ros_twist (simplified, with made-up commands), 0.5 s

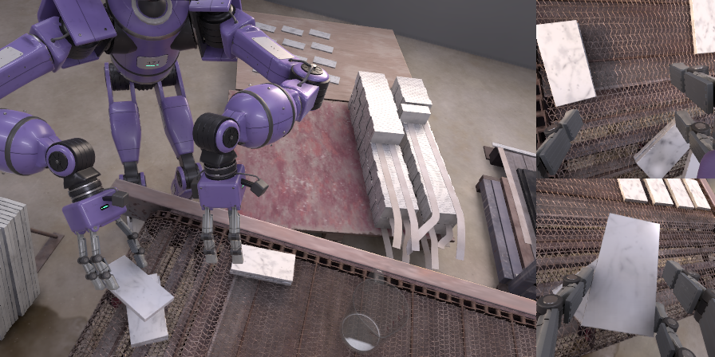R 744 -176 131, 70 23 -68, 50 -84 23, 75. L 753 46 166, 39 6 -92, 83 -46 32, 104. Camera 1232 -157 942, -60 33 -73, 34 93 14

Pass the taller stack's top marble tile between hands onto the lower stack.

right_twist: {linear: {x: 0.002, y: 0.033, z: -0.037}, angular: {x: 0.24, y: 0.16, z: -0.66}}
right_gripper: {position: 0.062}
left_twist: {linear: {x: -0.008, y: 0.160, z: -0.091}, angular: {x: 0.38, y: 0.26, z: 0.07}}
left_gripper: {position: 0.107}
